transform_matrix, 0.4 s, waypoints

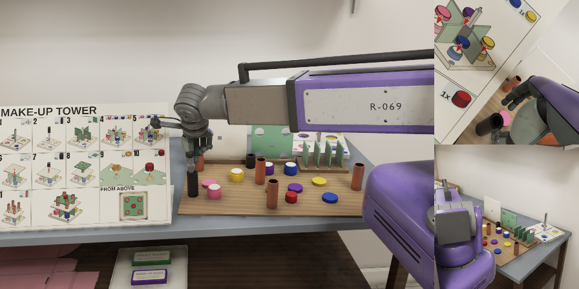R 514 465 103, 0 0 -100, 99 -15 0, 42, tips 15 19 122, 23 76 123, 6 76 123, -9 31 79, -18 32 70. Base. Camera -376 524 538, 91 -13 -39, -14 -99 -1
matrix: 0.151 0.989 0.003 0.514 0.989 -0.151 0.001 0.465 0.002 0.003 -1.000 0.103; gripper: 0.042; thumb: 0.015 0.019 0.122; index: 0.023 0.076 0.123; middle: 0.006 0.076 0.123; ring: -0.009 0.031 0.079; little: -0.018 0.032 0.070
base: 0.000 0.000 0.000

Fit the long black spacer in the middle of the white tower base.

matrix: 0.151 0.989 0.003 0.514 0.989 -0.151 0.001 0.464 0.001 0.003 -1.000 0.081; gripper: 0.032; thumb: 0.015 0.025 0.122; index: 0.023 0.072 0.123; middle: 0.006 0.071 0.123; ring: -0.009 0.031 0.078; little: -0.017 0.032 0.070
